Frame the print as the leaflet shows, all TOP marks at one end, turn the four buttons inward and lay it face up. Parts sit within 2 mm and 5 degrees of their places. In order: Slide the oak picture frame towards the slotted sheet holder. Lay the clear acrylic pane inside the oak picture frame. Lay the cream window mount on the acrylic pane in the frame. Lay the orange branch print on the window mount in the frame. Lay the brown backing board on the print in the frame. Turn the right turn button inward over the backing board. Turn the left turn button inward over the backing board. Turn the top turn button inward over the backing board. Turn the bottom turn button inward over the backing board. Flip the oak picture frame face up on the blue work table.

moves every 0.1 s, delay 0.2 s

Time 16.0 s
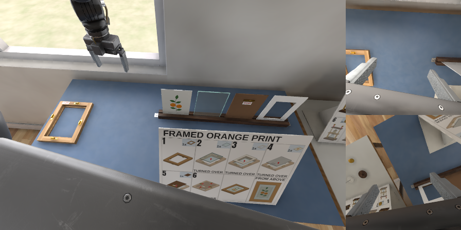C557 R637586291500600500403500525110e651500233 L444599370500600500597500475110e402513329

hold
R500498500 L500498500
R500492500e500492500 L500492500e500492500
R500484500e500484500 L500484500e500484500
R500476500e500477500 L500477500e500477500
R500472499e499474499 L500472499e500475499
R500472500e499474499 L500472499e500475499
R500475500e499476500 L500474500e500476499
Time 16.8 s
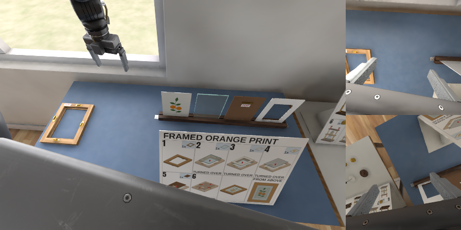C557 R637585291500600500403500525110e651500233 L444599371500600500597500475110e402513329

R500478500e500478500 L499478500e500478500
R500478500e500478500 L500478500e500478500
R500479500e500479500 L500479500e500479500
R499480500e500480500 L500480500e500479500
R500481500e501480500 L500481500e500480500
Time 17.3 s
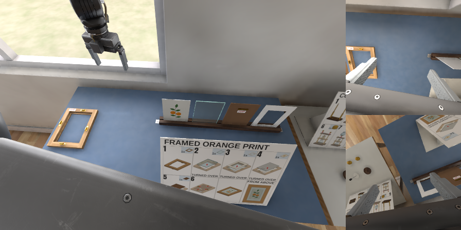C557 R637584291500600500403500525110e651499233 L443598370500600500597500475110e402512328

R500483500e502481501 L500483500e500481501
R500489500e502486501 L500489500e500486502
hold
hold
hold
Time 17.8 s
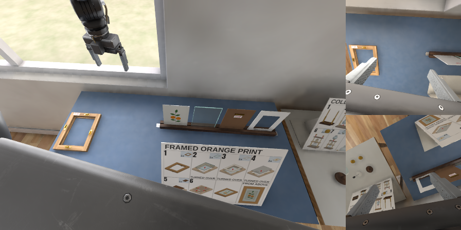C557 R637586291500600500403500525110e651500233 L444599371500600500597500475110e402513329

hold
hold
hold
B498500507
B494500519
B490500536
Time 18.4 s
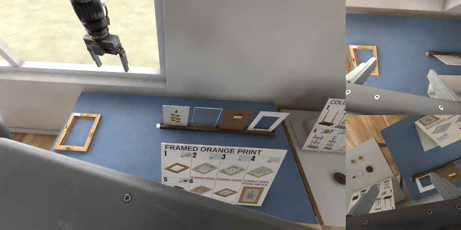C557 R637586291500600500403500525110e651500233 L444599370500600500597500475110e402513329

R497498499 L497499498 B486499550
L495499498 B482499562
R497498500 B480499570
L498500498 B479499574
R500500500 B478498577
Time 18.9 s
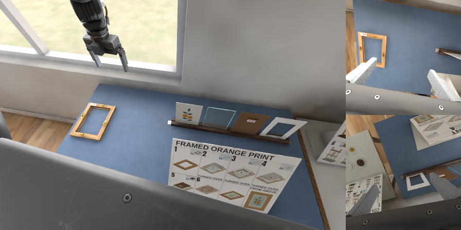C557 R637586291500600500403500525110e651500233 L443599370500600500597500476110e401513328

B478498575
B480499569
B483499559
R501500499 B486499548
B489500535
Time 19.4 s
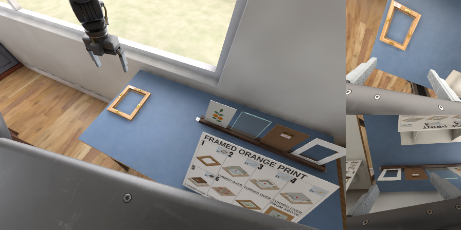C557 R637586292500600500403500525110e651500234 L443599370500600500597500475110e401513328

R503501500 L503500501 B494500518
R503501499 L504499501
hold
L502500502
hold
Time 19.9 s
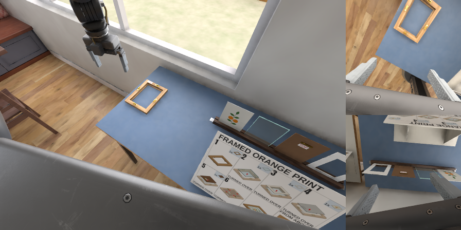C557 R637586291500600500403500525110e652500234 L443599370500600500597500475110e402513329

hold
hold
hold
hold
hold
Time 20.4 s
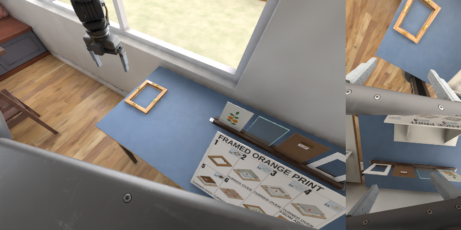C557 R637586291500600500403500525110e651500233 L444599371500600500597500475110e402513329

L504509502
L508518504500501500491
L513530506500502500500
L517538508500503500466
L521548510500505500500
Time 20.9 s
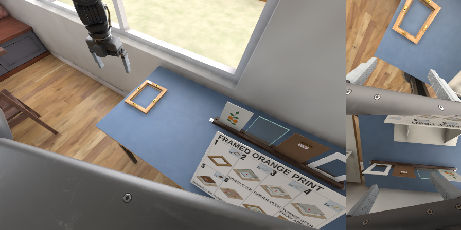C557 R637586291500600500403500525110e651500233 L445603371500600500597500475110e403515330

L523553512501506500467
L524557512501507500500
L524558512500508500488
L525559512500508500500
L525558512501508499500
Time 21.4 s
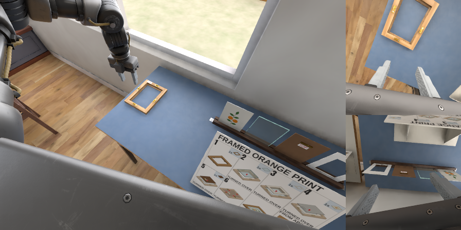C557 R637586291500600500403500525110e651500233 L455626376500600500594500467054e414530339

L525558512501508499500
L523557512501507500500
L521551511500507500500e536545500
L517545509500506500500
L512534507501506500500
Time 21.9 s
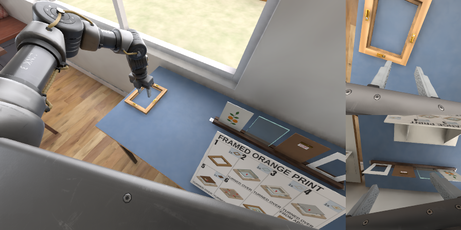C557 R637586291500600500403500525110e651500233 L467656382500600500589500455050e433551345

L508526504501505500500
L503514502
hold
L499500501
hold
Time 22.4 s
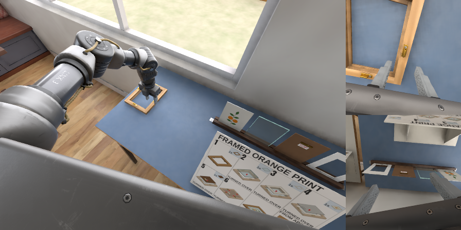C557 R637586291500600500403500525110e651500233 L473672385500600499585500447050e445566343

hold
L499508499500501500493
L499517499500501500488e503518495
L499524498e507523493
L499523499
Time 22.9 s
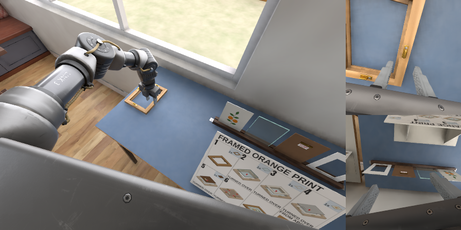C557 R637586291500600500403500525110e651500233 L472674385500600500584500446038e445567343

L500514500
hold
hold
L500499500501500500462
hold
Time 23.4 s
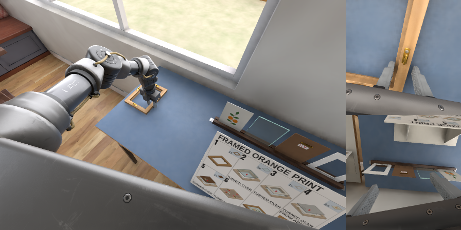C557 R637586291500600500403500525110e651500233 L472682385500600500584500446038e449575341

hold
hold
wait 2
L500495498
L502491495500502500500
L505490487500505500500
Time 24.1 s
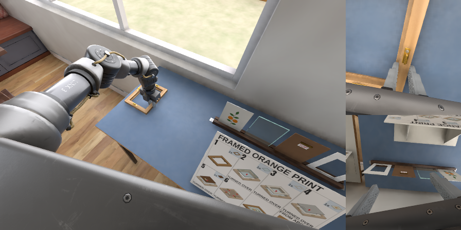C557 R637586291500600500403500525110e651500233 L472682385500600500584501446021e448575341

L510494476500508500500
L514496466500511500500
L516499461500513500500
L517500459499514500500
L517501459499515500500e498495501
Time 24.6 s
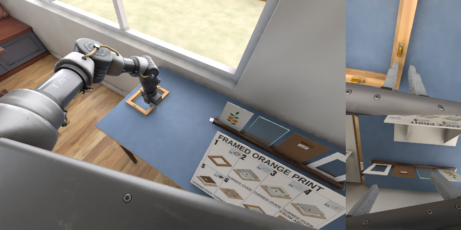C557 R637586291500600500403500525110e651500233 L476678377500600501578501438022e442570342

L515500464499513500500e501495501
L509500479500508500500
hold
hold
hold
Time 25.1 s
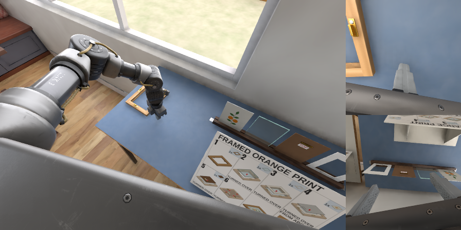C557 R637586291500600500403500525110e651500233 L484678359500600500563501422000e441568343

L498491503
L496482508500499500522
L492480520500493500500
L487486531500487500540
L483494539500483500537
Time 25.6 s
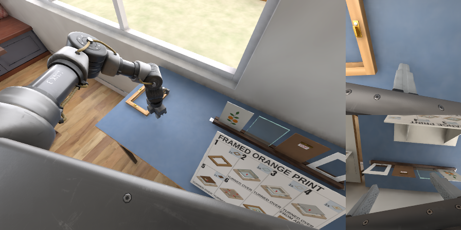C557 R637586291500600500403500525110e651500233 L483675360500600500563501422000e439566343

L483500540500484500531
L486503534500487500500
L489502526500491500500
L494501515
L498500505
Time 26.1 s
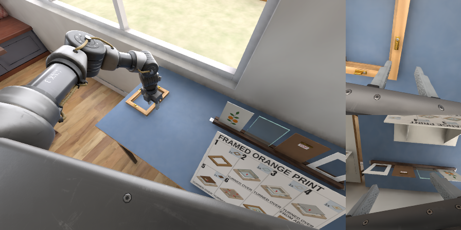C557 R637586291500600500403500525110e651500233 L476672377500600500580500440050e440566343

hold
hold
hold
L500509500500500500493
L500519500500500500488
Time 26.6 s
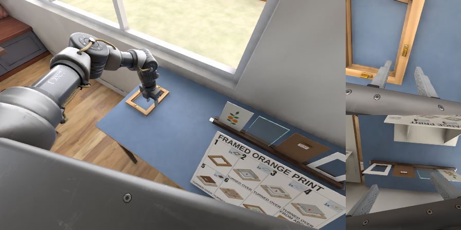C557 R637586291500600500403500525110e651500233 L474672381500600500582500443050e442567343

L500525500
L500522501
L500514500
hold
hold
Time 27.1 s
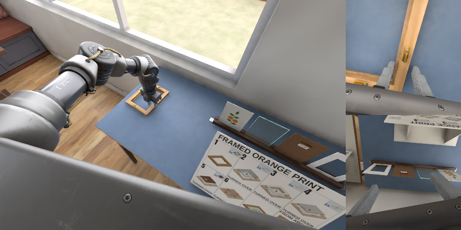C557 R637586291500600500403500525110e651500233 L474680382500600500582500443038e445573342

L500499500500500499462
hold
L500500500500500500500
hold
hold
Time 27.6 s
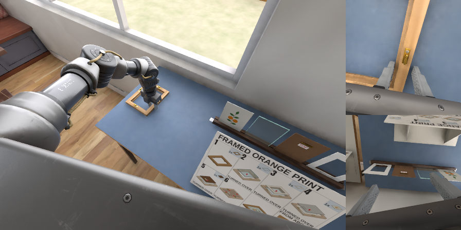C557 R637586291500600500403500525110e651500233 L474682382501600500582499443035e445575341

hold
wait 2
L500495498e498492502
L501491496500501500500
L505490488501504500500
L509494478501508500500
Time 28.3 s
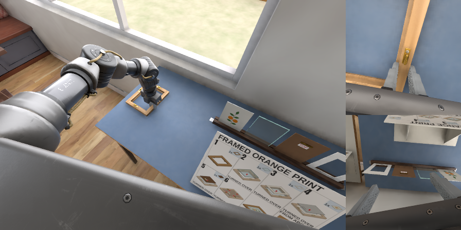C557 R637586291500600500403500525110e651500233 L474681381500600500582500443021e445574341

L513495469500511500500
L515497465500512500500
L516499461500513500500
L516500462500514500500
L516500462500514500500e504497501
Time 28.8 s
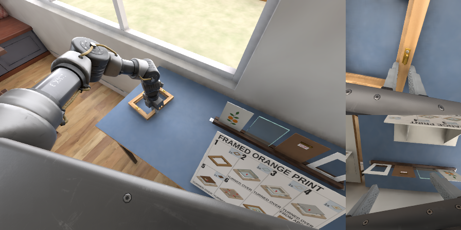C557 R637586291500600500403500525110e651500233 L479679370500600500573500432021e440569343

L516499461500514500500e507498501
L517499461500514500500e510498501
L517499462500515500500
L517499463500515500500
L517499462500515500500
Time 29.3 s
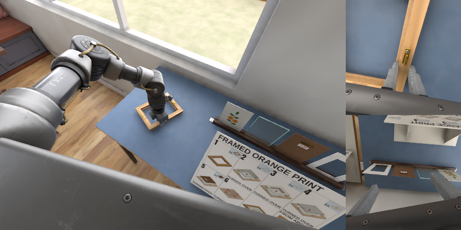C557 R637586291500600500403500525110e651500233 L488679350500600500555500416021e442568343

L517500462500515500500
L516500464501515500500
L515501468501513500500e522504497
L512502475500510500500e519503497
L508506484500506500500e514505497
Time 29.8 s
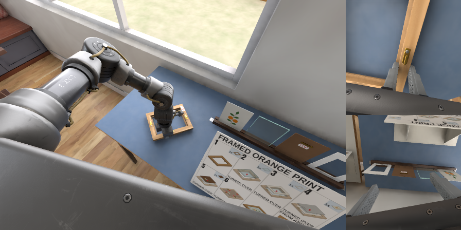C557 R637586291500600500403500525110e651500233 L496678332500600500530500405021e450570342

L503510492500503500519
L501508498
L500503500
hold
L500499500
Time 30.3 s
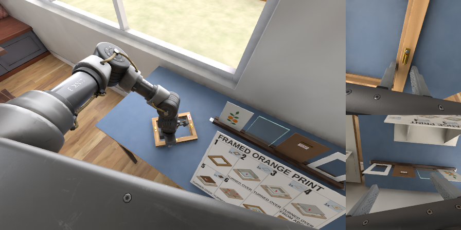C557 R637586291500600500403500525110e651500233 L500682324500600500520500402038e456573341

L500491500
L499483500
L499478500
L500480500
L500487500
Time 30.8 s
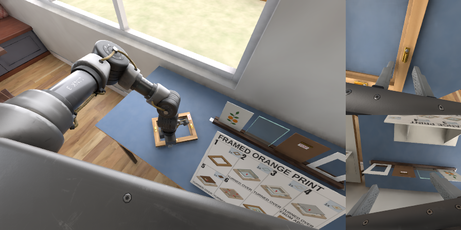C557 R637586291500600500403500525110e651500233 L500678324500600500521500402040e455571342

hold
hold
hold
L500500500
R500499499
R501499497
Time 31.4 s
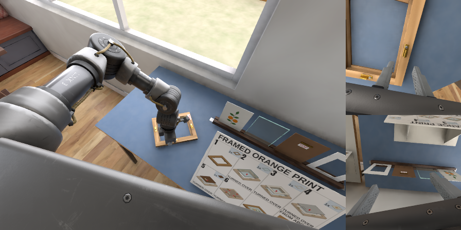C557 R637586291500600500403500525110e651500233 L500673324500600500521500402040e454567343

R503498496500500501500
R504498494501500502500e502500490
R505497493501501502500e502500487
R505497490501501503500e502501484
R506497489501501503500e503503482
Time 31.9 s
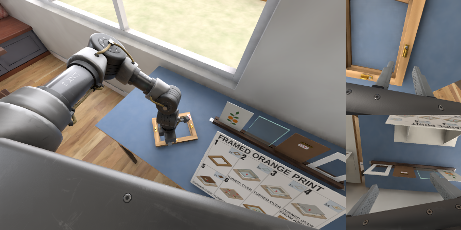C557 R638585289498600501403498525110e652500231 L500673324500600500521500402040e454567343

R506497488502500504500e503503480
R505497487502500505500e504504478
R505498486503500505500e504506476
R504499486503499506500e505509476
R502500485503499507500e504510475
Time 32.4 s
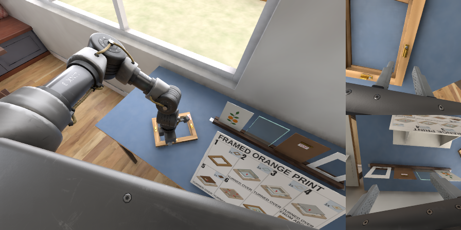C557 R641583284491600504404490525110e653501221 L500673324500600500521500402040e454567343

R501501486504498508500e504512474
R499502486505498509500e505517473
R496503488505497509500e506520475
R493504489506496510500e505522477
R492506491506495511500e505523479
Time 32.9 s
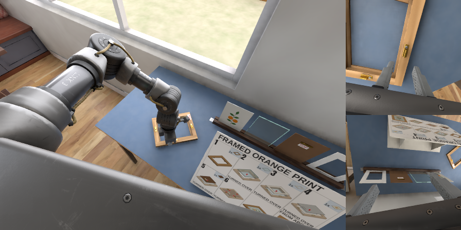C557 R642584277477597511405475522110e656508208 L500673324500600500521500402040e454567343

R490507494507495512500e506527481
R489509497507495512500e507531484
R488511500507495511500 L500500500
R486513502507494511500e506532493
R483512506508494511500e506535496
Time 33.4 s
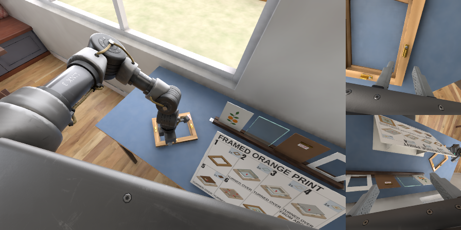C557 R637588273458589519411455510110e659521198 L500673324500600500521500402040e454567343

R481512510508493511500e507537501
R478510513508491511500e507534508
R475509515507489510500e507533516
R473507517507488509500
R471505519507487508500e506529524
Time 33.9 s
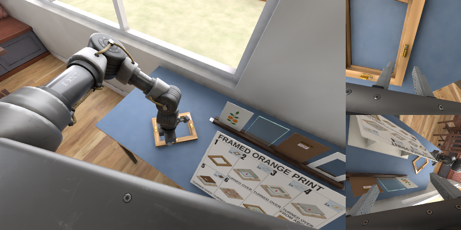C557 R628593278439576523421439491110e662538198 L500673324500600500521500402040e454567343

R470501520508487507500e505521526
R469499521508485506500e503515532
R470499520507485505500e503512535
R473499522505486502500e501506539
R476501522503488500500e500502540
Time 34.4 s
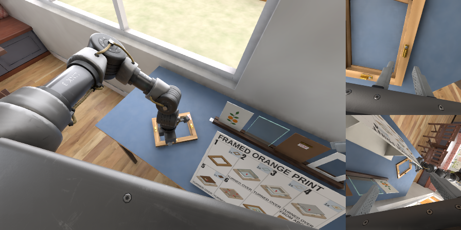C557 R613595287425564516435432466110e664551210 L500673324500600500521500402040e454567343

R479502522501489497500e499494543
R482502520500490495500e497491542
R485501519500491492500e496484540
R489500517500491491500e494478537
R493498517500492489500e491474536
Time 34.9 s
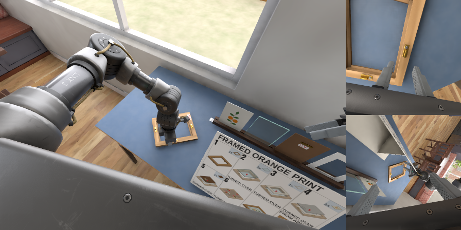C557 R602596298425566502441436451110e664551231 L500673324500600500521500402040e454567343

R497496515500492488500e491471533
R500495514500494487500e489469529
R505494513500495486500e488466525
R509492511500495486500e487463521
R512490510500496486500e486462517
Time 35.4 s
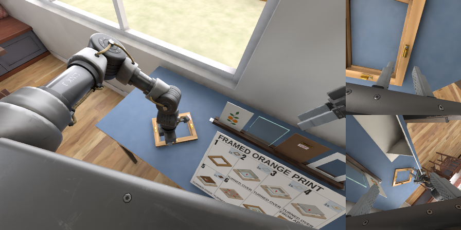C557 R600594306440580493437448443110e660538248 L500673324500600500521500402040e454567343

R514488509501497485500e485462513
R517487509501499485500e485463510
R519485507501500485500e485465507
R520484506501500486500e485466504
R520484505501500487500e485468502
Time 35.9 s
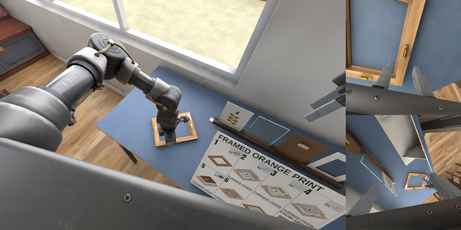C557 R607589311462592492429465439110e652519256 L500673324500600500521500402040e454567343

R521483504501501488500e485470500
R520483503501502488500e486473499
R519483502501502489500e487476498
R517484501501502490500e488478497
R515486500501502492500e490482496
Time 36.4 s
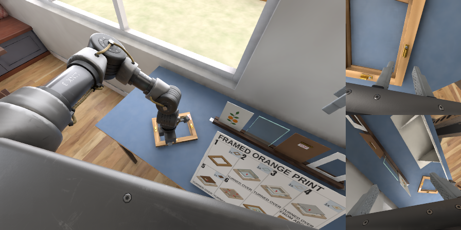C557 R617580313483598494422483440110e645504257 L500673324500600500521500402040e454567343

R513487500501501493500e491485496
R511489500501501495500e493488497
R508492500501501496500e495491498
R505495499500501497500e496494499
R502497499
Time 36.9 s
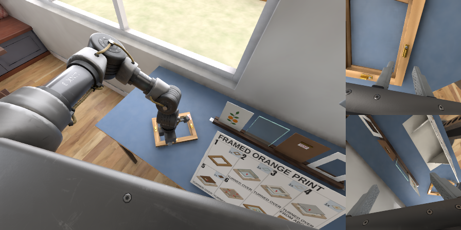C557 R624574313495600497419494442110e640495255 L500673324500600500521500402040e454567343

hold
hold
hold
R499510502500498500500 L498491500
R498521504500496500479 L494483500
R497535506500494501500 L483477501e485479505
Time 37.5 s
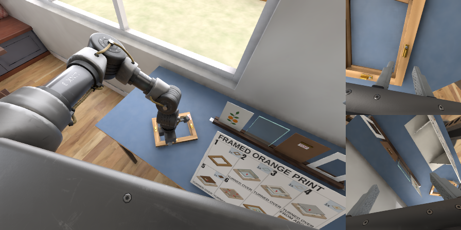C557 R625573313497600496419495442110e639493255 L500673324500600500521500402040e454567343

R496543508500492501460 L470478500
R495553510500489501465 L457483501
R493559511500487500477e509539523 L447489500
R492564511501487500500e510548525 L439496500e436498496
R493562511501489500500e506546523 L438500501e431505488
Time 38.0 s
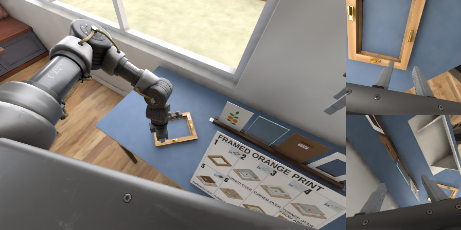C557 R623590316496600496426494433068e641502262 L489663325500600500521500402040e443559345

R495558510500490501500e503543521 L439504500
R496549508500491501500e500537518 L443506500e434507479
R497539506501493500500e500529513 L448507500e440509476
R498528504501494500500e500522508 L455507500
R499515502 L465506500
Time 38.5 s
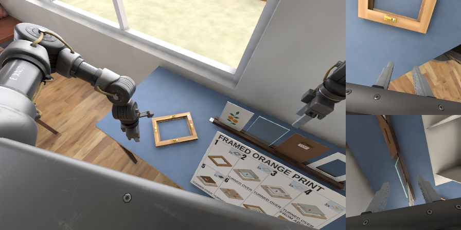C557 R621620321496600494441493420060e644524273 L459664324500600500520500402040e410560338

L474504500
L486502500
hold
hold
hold
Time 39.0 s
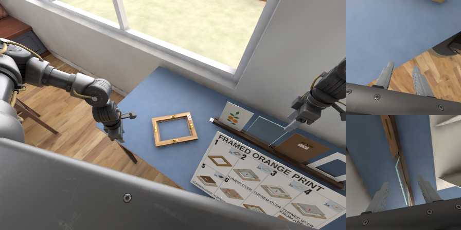C557 R620628323496600495445494417060e644530276 L443666324500600500521500402040e393561329

hold
R501508501501499499487
R502516502502499499475
R502524501502499499500
R502525501501500499470
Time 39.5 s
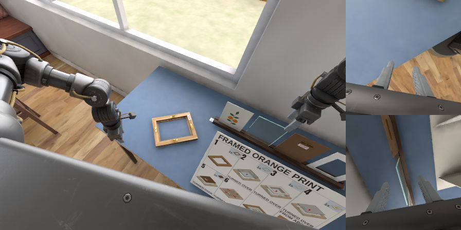C557 R620629323497600495445494416060e644531276 L443666324500600500521500402040e393561329

R500524500501500499500
R500520500
R500512500
R500504500
hold
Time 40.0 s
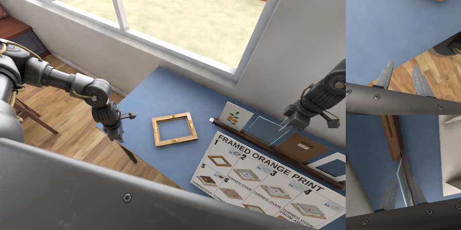C557 R621641323498600497446497416029e643538278 L443666324500600500521500402040e393561329

R500500499500500500471
hold
hold
hold
hold
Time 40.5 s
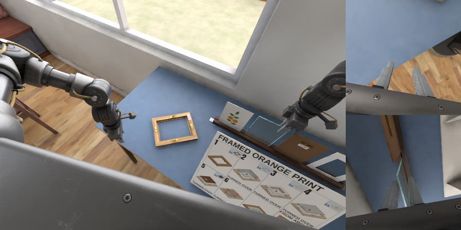C557 R621642323498600498446497416013e643539278 L443666324500600500521500402040e393561329

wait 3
R499493499501500499500
R498486498502500499500
R498478497502500499500
R497474497
R489471494500501500500e501479494
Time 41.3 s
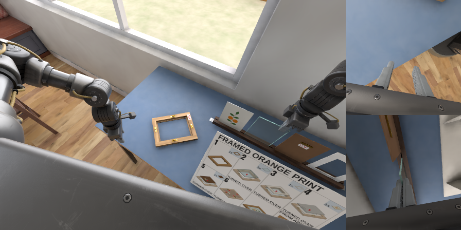C557 R621639323499600499446499416002e644538277 L443666324500600500521500402040e393561329

R479473492500502501500
R462476494500503502500
R448481499499504502500
R437488505499506503500
R432494510499507504500e468497534
